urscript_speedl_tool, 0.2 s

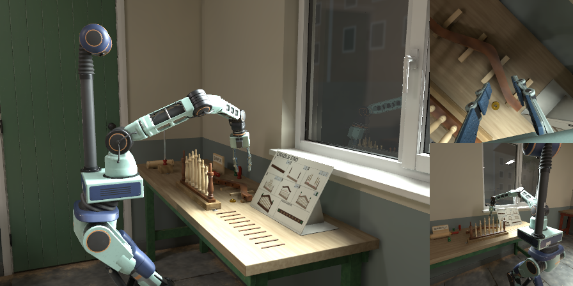R 146 432 2027, 12 97 21, 99 -10 -14, 50. Base. Camera 592, 0 15 99, 100 0 0

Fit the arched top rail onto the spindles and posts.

speedl(in_tool([0.000, 0.000, 0.000, 0.00, 0.00, 0.00]), a=5)
rq_move(162)
set_base([0.076, 0.125, 0.00])
